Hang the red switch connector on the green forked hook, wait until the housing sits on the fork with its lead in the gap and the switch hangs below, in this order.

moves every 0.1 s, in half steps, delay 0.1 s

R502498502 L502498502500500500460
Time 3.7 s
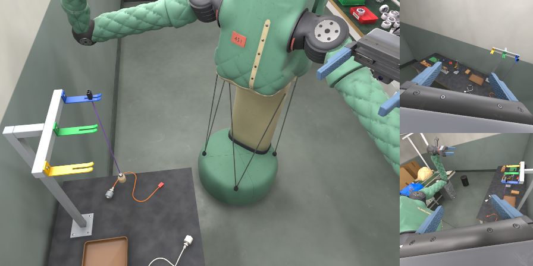C551 R442576457562538431424505435110e380671534 L563579337421527445446511584110e666672348

L499502504498502498460
L495508507495504497460
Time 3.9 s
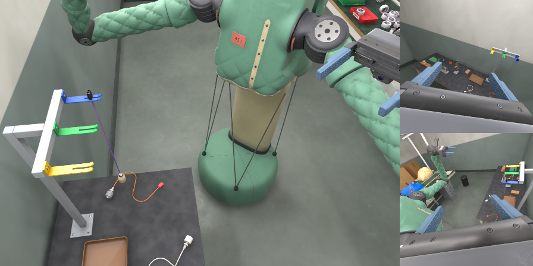C551 R442576457562538431424506435110e380671534 L563579337421528446447512584100e666672348

L486522512493508493460
L474536518488514488460
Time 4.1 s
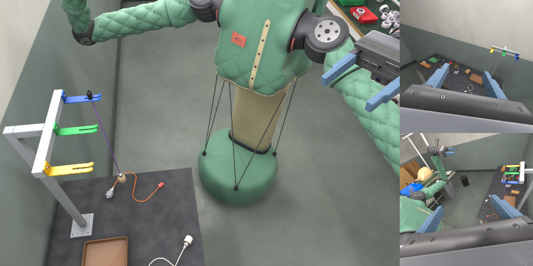C551 R442576457562538431424506435110e380671534 L562581338420528447449515585060e666674349

L465550523483518482476
L457558527479522481500
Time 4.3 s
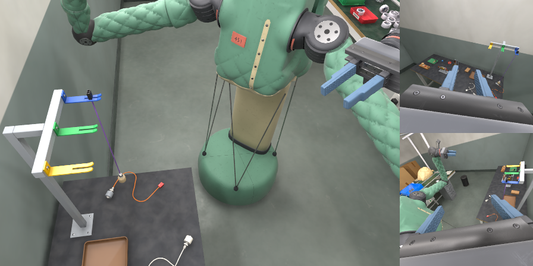C551 R442576457562538431424506435110e380671534 L558586340419530450456523587036e666676350

L454562529477524479500
L453562527478524477500e489532506
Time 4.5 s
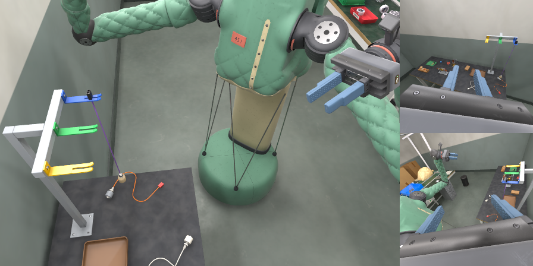C551 R442576457562538431424506435110e380671534 L553593343417532455466533588036e666679351

L455560527478524477500
L452564527478526477500
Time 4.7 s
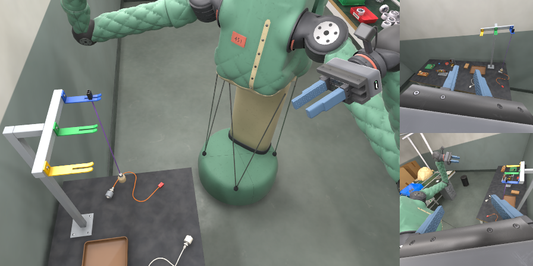C551 R442576457562538431424506435110e380671534 L548600345416536459476543587036e665682352

L453564527477524479500
L453562527477524479500
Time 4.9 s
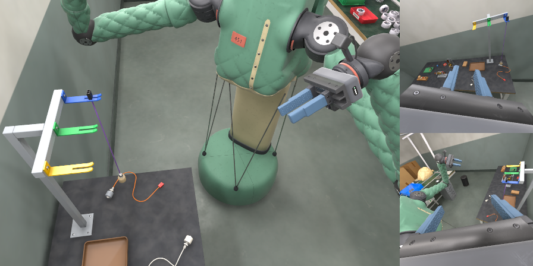C551 R442576457562538431424506435110e380671534 L543607348415539464487551585036e665683352

L453564527478524477500
L451564525478526477500
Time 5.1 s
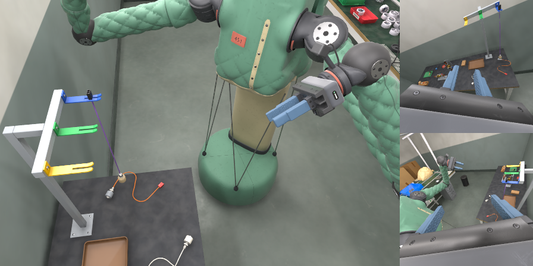C551 R442576457562538431424506435110e380671534 L536616351416545469502560580036e664684352

L451564525478526477500e471518494
L452564527479524479500
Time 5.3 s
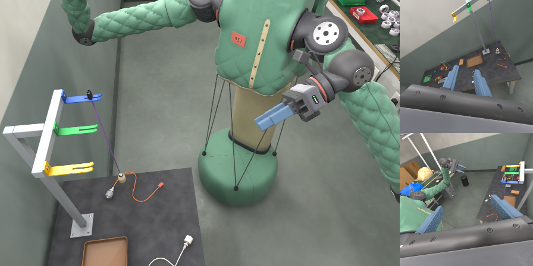C551 R442576457562538431424506435110e380671534 L532621353417548472512565575036e662686352

L454564529479524479500
L454566529476524477500
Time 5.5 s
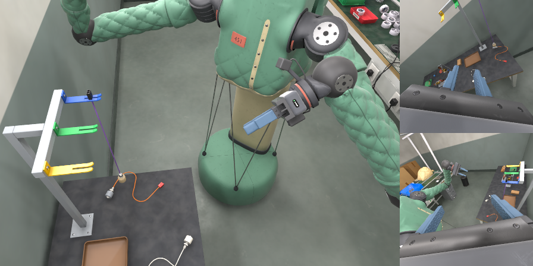C551 R442576457562538431424506435110e380671534 L527628356418552475523569569036e659687351

L454568529476524477500
L454566531479524479500
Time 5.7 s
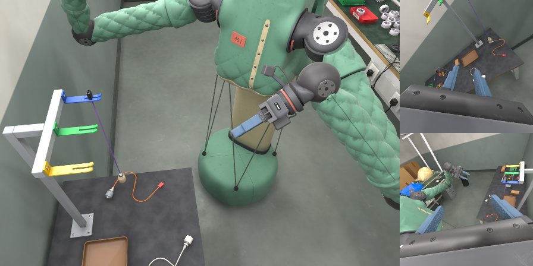C551 R442576457562538431424506435110e380671534 L520637360422558478537573558036e656687350

L452568533479524479500
L454568533478524477500
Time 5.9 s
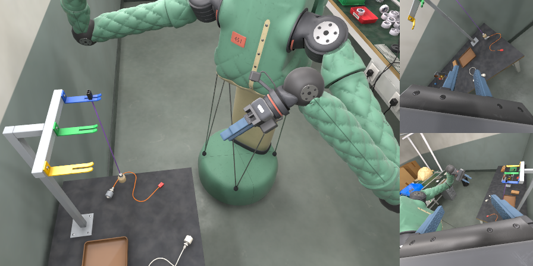C551 R442576457562538431424506435110e380671534 L516643362424561479545574550036e652688349

L454568533476524477500
L455570535476524477500
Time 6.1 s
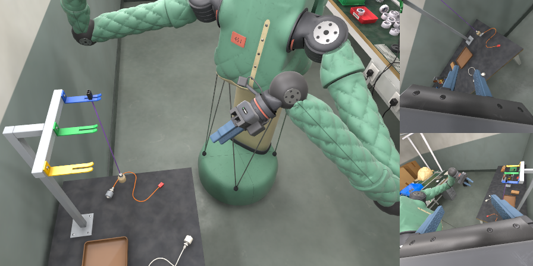C551 R442576457562538431424506435110e380671534 L510652366428567480558573537036e647689348

L459568536479524479500
L459570536478524477500e447518494
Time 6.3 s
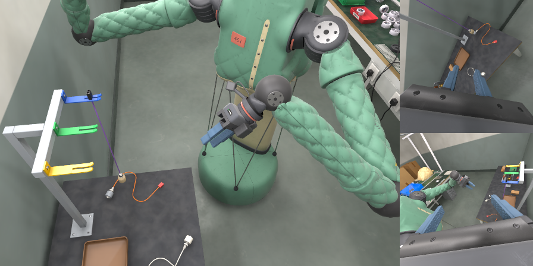C551 R442577457562537431424506435110e380670534 L506658369431570481564571529036e642690347

L461570536479524479500e445520498
L461570536479524479500
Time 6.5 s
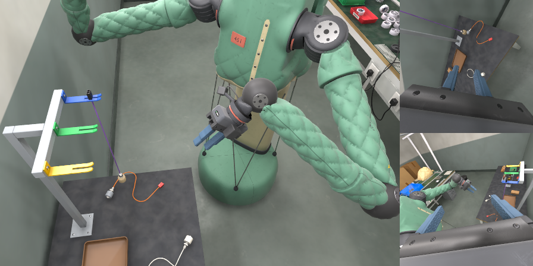C551 R442576457562537431424506435110e380670534 L502665373435574481572568517036e637692347

L461570538476524477500
L465568536476524477500
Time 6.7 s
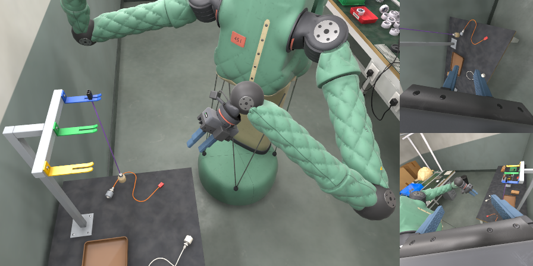C551 R442576457562538431424506435110e380670534 L496675378441578480579561502036e631693346

L465570538478526477500
L467568535479524479500
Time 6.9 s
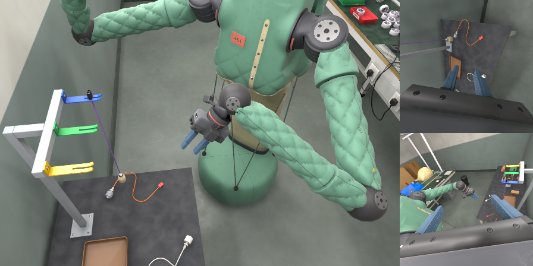C551 R442577457562537431424506435110e380670534 L493681380444580479583555493036e626693346

R504496501 L467568533479524479500
L467568533476524477500
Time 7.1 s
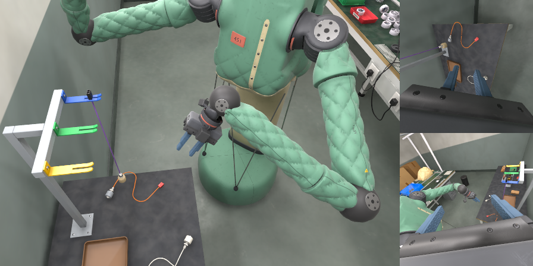C551 R442576457562537431424506435110e380670534 L489688384449583477586548481036e620694345

L468568531476524477500
L468568529478524477500e442510503
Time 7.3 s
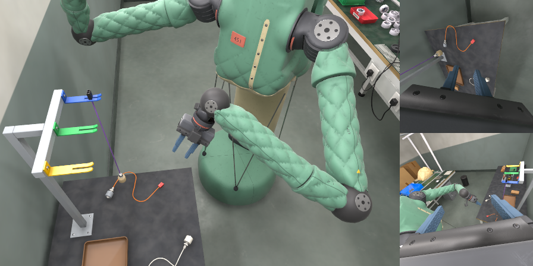C551 R442576457562537431424506435110e380670534 L486696387454585474587538470036e614694345

L471566524479524479500e446510506
L471568523479524479500
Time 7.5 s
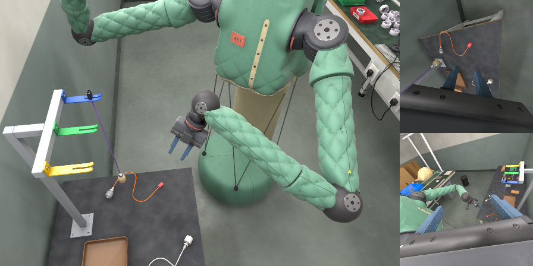C551 R442576457562537431424506435110e380670534 L482703390458586471587529460036e608695346

L470570519477524479500
L470568515479524479500
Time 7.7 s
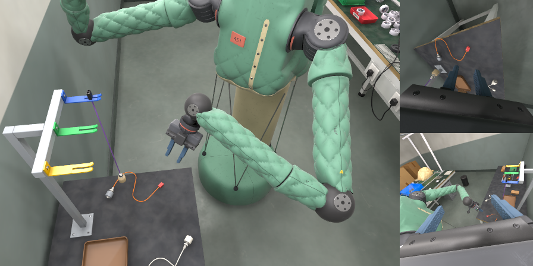C551 R442576457562537431424506435110e380670534 L479711391462587468585518450036e603695346

L471566508479522479500
L474558500481518483500
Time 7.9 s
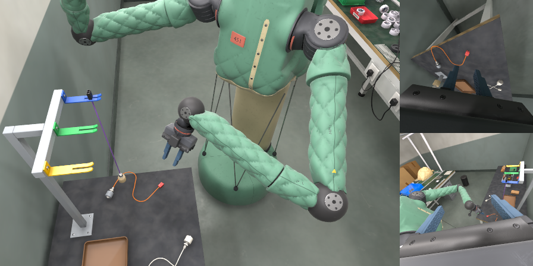C551 R442576457562537431424506435110e380670534 L475718392466587464581508442036e598694346

L481548497488512488500
L489532494495506495500e489510506
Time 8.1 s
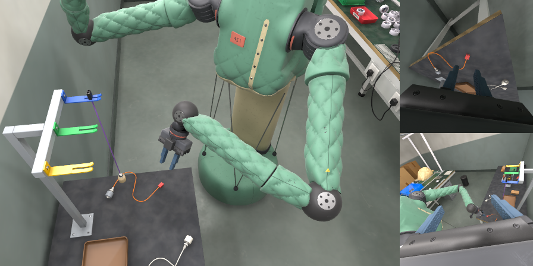C551 R442576457562537431424506435110e380670534 L472725392469587461578500438036e595694346

L495516495
hold
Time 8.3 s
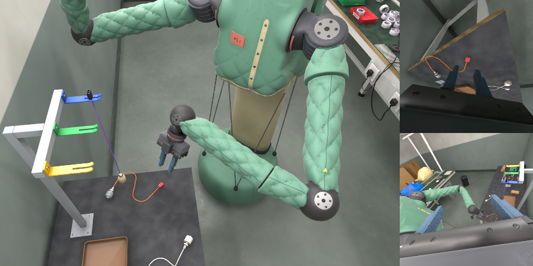C551 R442576457562537431424506435110e380670534 L472726391469587461578500438036e595695347

hold
L502498502
hold
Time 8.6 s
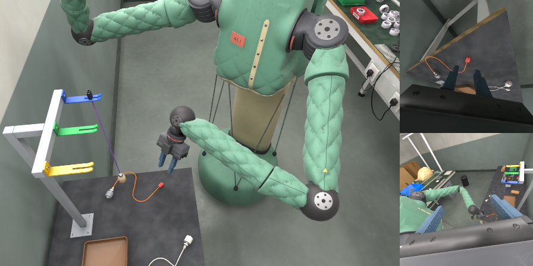C551 R442576457562537431424506435110e380670534 L472726391469587461578500438036e595695347

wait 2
L504494499
hold
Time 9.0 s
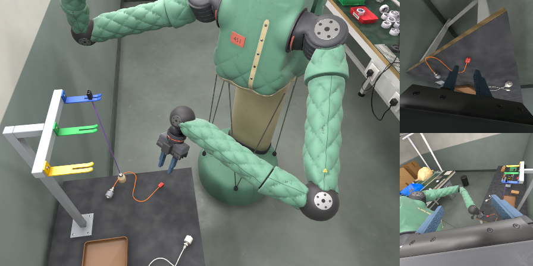C551 R442576457562537431424506435110e380670534 L472726391469587461578500438036e595695347

hold
hold
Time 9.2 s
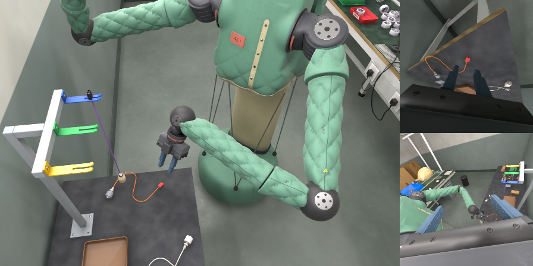C551 R442576457562537431424506435110e380670534 L472726391469587461578500438036e595695347

L502504498
L499514494
L494530489
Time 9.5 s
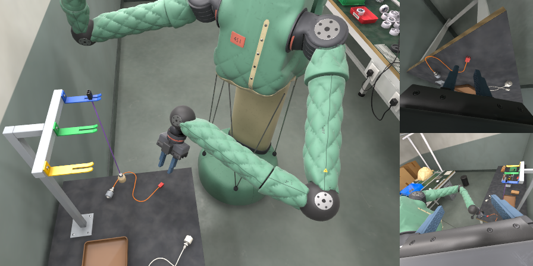C551 R442576457562537431424506435110e380670534 L472728390469587461578500438036e595695347

L491542483
L489548479
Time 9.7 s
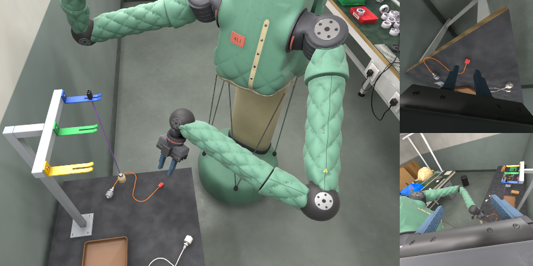C551 R442576457562537431424506435110e380670534 L471731389469587461578500438036e596696347

L489546479
L491538483e503518510
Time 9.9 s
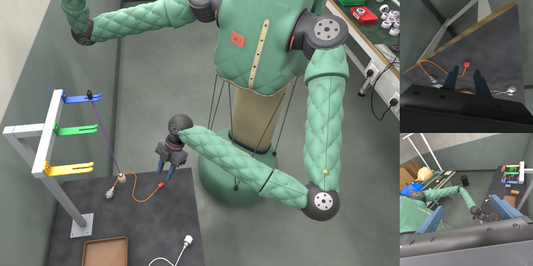C551 R442576457562537431424506435110e380670534 L469736387469587461578500438036e596698348

L492528487
L495516493
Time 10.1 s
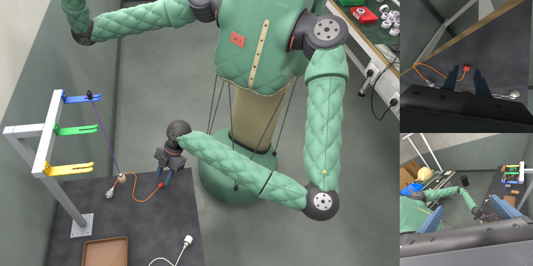C551 R442576457562537431424506435110e380670534 L468740385469587461578500438036e597699349

L497510496
hold
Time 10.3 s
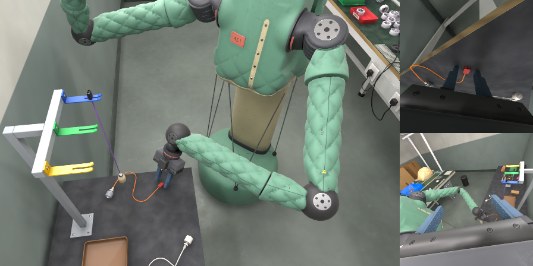C551 R442576457562537431424506435110e380670534 L468742384469587461578500438036e597700349

L502500500
hold
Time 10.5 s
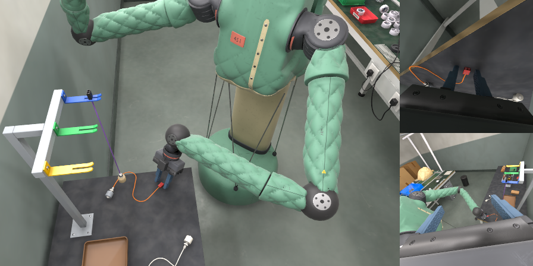C551 R442576457562537431424506435110e380670534 L468743384469587461578500438036e597700349

hold
L502496500500502500464
hold
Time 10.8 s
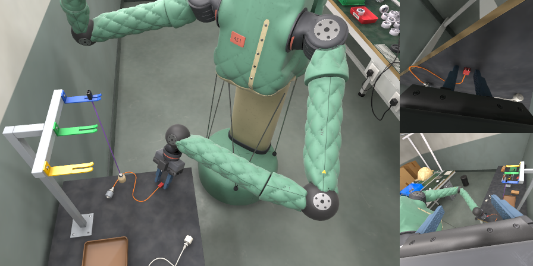C551 R442576457562537431424506435110e380670534 L468743384469587461578500438036e597700349

hold
hold
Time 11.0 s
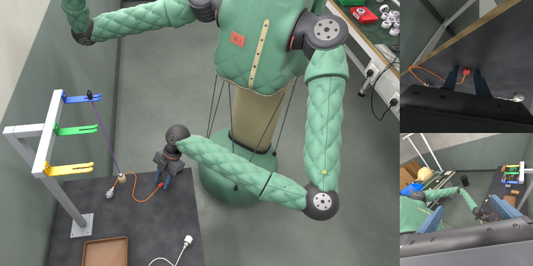C551 R442576457562537431424506435110e380670534 L467743384469587461578500437021e597700349

hold
hold
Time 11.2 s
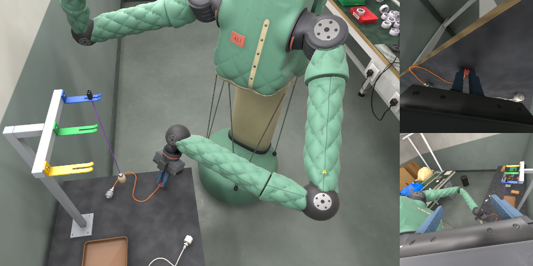C551 R442576457562537431424506435110e380670534 L468742384469587461578500437013e597700349

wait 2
L502490502500498502500
L501480504502496502500
L497464505509492505500
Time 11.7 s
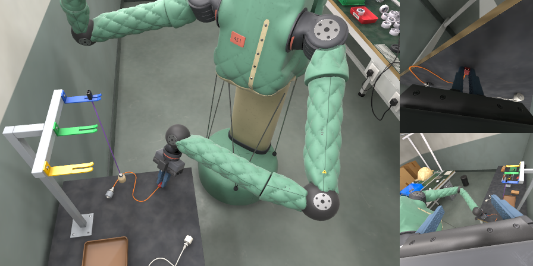C551 R442576457562537431424506435110e380670534 L468742384468587461578500438013e597699349

L493448507513486508500
L488436512518480511500
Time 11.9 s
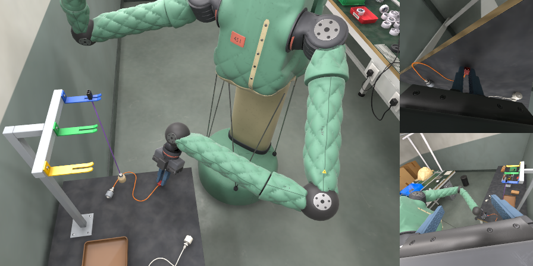C551 R442576457562537431424506435110e380670534 L467738385468587463580504441013e596699349

L484430515522476513500e477512509
L480426517526474514500e473516512
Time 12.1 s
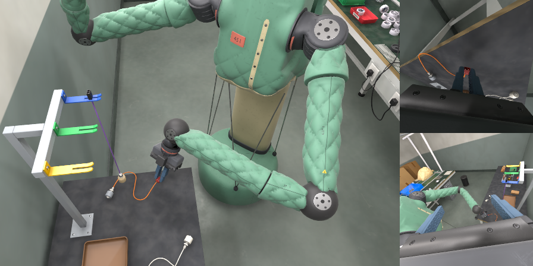C551 R442576457562537431424506435110e380670534 L465731386467588467584512448013e594700349

L478428517524474515500e470514513
L475424520524472515500e464512514
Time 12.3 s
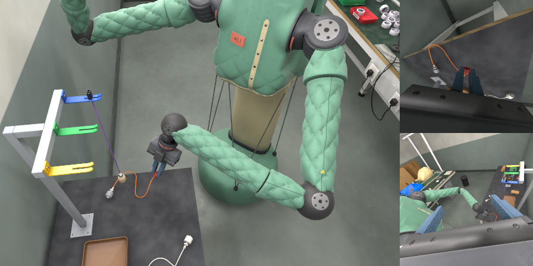C551 R442576457562537431424506435110e380670534 L462721388465590473589523460013e592701350

L473426520524472515500e460512516
L471424523526472514500e456512517
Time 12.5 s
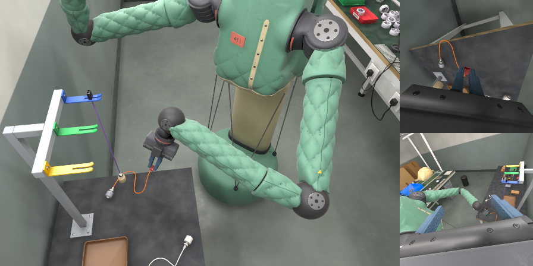C551 R442576457562537431424506435110e380670534 L460716390464590477591528469013e588702352

L469426523524474515500e454512517
L469426521524474515500e452512519
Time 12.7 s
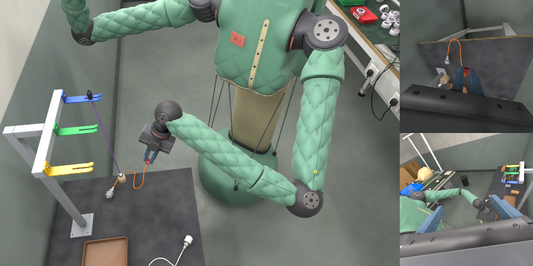C551 R442576457562537431424506435110e380670534 L456706393461590483592537484013e583703353

L468426519524472515500e453512521
L468426519525472517500e451510521
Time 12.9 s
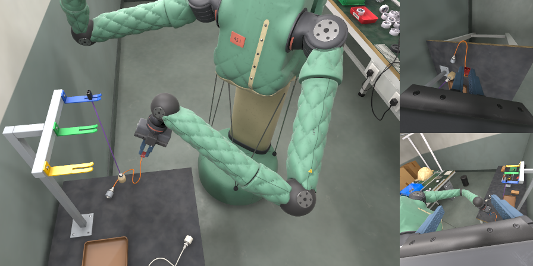C551 R442576457562537431424506435110e380670534 L452699395457589487590543497013e579704355

L470428519524474515500e453510521
L472428514524474515500e453508521
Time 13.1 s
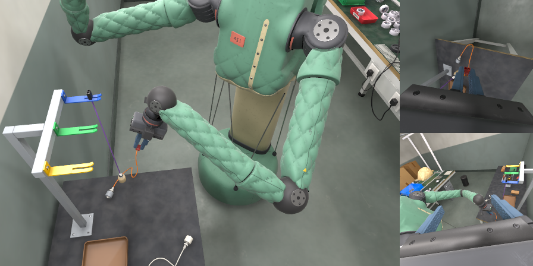C551 R442577457562537431424506435110e380670534 L449693396455588489588546506013e574705357

L472424512524474515500e454502519
L475426508525472517500e465476499
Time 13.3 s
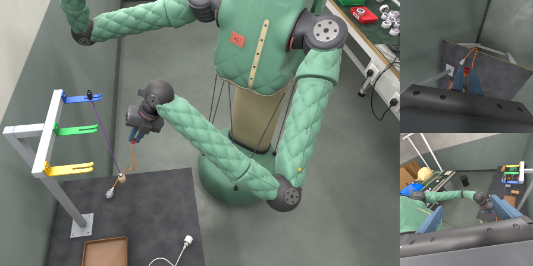C551 R442576457562537431424506435110e380670534 L445684398450587494584550522013e569705359

L477424506525472517500e472468490
L480426501524474515500
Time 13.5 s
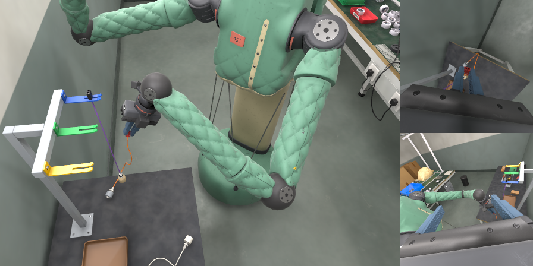C551 R442576457562537431424506435110e380670534 L443677398446584496578552535013e567702358

L482422501526474514500
L486426498526474514500
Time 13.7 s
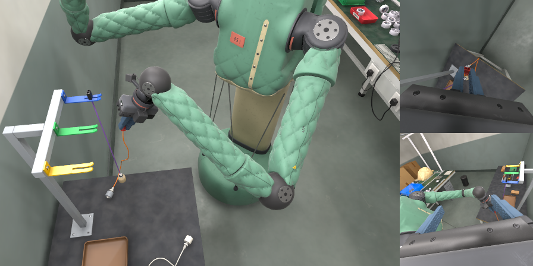C551 R442576457562537431424506435110e380670534 L441671398443582498573552544013e563701359

L490426498525472517500e467506521
L493426497525472517500e467506521
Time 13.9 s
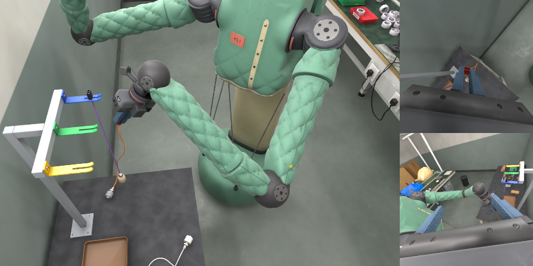C551 R442576457562537431424506435110e380670534 L439663398439579500566550556013e560701361

L498426498524472515500e466504519
L500428498524474515500e466502519
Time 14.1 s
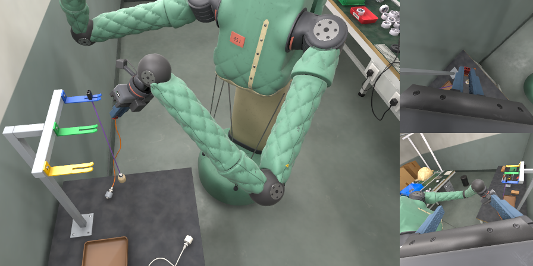C551 R442576457562537431424506435110e380670534 L438656398435576501557548567013e556701362

L502428498524472515500e468502519
L504432497524472515500e477492509
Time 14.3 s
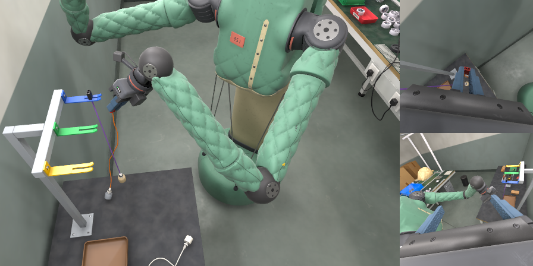C551 R442576457562537431424506435110e380670534 L438649397431572501548545576013e553701364

L504434499524472515500e494474487
L506438499525472517500e494478489
